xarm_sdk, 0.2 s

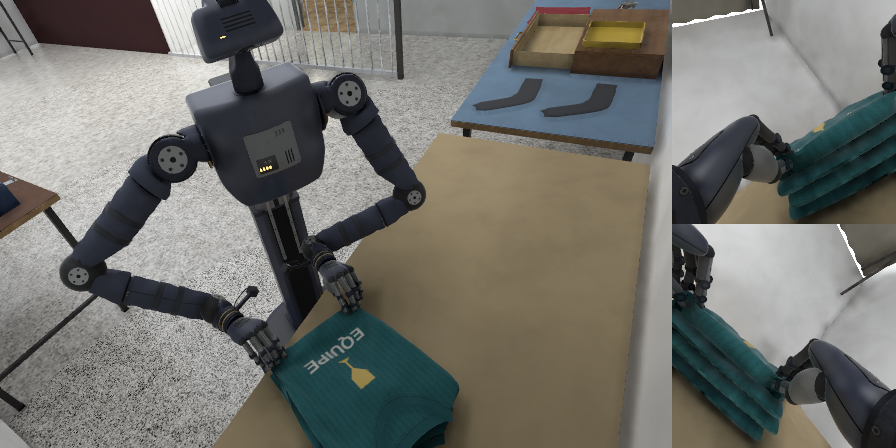R 436 -188 87, 77 27 -58, 50 31 81, 0, tips 20 40 125, 22 56 127, 3 49 126, -13 47 121, -28 49 109. L 403 10 90, 83 0 -56, -56 -4 -83, 1, tips 12 -39 124, 22 -53 127, 2 -57 128, -13 -48 122, -27 -49 109. Base. Camera 1025 -190 942, -71 25 -66, 44 89 -15
right.set_servo_cartesian([436.4, -187.6, 87.4, 125.8, 6.1, 113.6])
right.set_gripper_position(0)
right.move_thumb(20.3, 40.0, 124.8)
right.move_index(22.3, 56.0, 127.2)
right.move_middle(3.2, 49.5, 126.1)
right.move_ring(-12.8, 47.3, 121.2)
right.move_little(-27.6, 48.7, 109.1)
left.set_servo_cartesian([402.7, 10.5, 89.5, -124.4, -2.0, -89.0])
left.set_gripper_position(12)
left.move_thumb(12.0, -38.5, 124.3)
left.move_index(22.1, -53.2, 126.5)
left.move_middle(1.8, -56.6, 128.5)
left.move_ring(-13.1, -47.9, 121.6)
left.move_little(-27.1, -49.2, 109.0)
base.move(0.0, 0.0, 0.0)

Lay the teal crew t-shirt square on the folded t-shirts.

right.set_servo_cartesian([435.2, -187.8, 83.8, 125.0, 6.3, 113.5])
right.move_thumb(21.5, 84.2, 97.8)
right.move_index(17.5, 23.5, 110.8)
right.move_middle(5.5, 35.2, 117.6)
right.move_ring(-12.8, 47.9, 122.0)
right.move_little(-27.1, 49.4, 109.5)
left.set_servo_cartesian([402.0, 10.7, 85.2, -123.4, -1.8, -89.0])
left.set_gripper_position(0)
left.move_thumb(21.4, -83.0, 98.3)
left.move_index(18.2, -24.8, 112.3)
left.move_middle(5.5, -36.3, 117.3)
left.move_ring(-12.8, -47.6, 121.1)
left.move_little(-27.0, -49.1, 109.0)
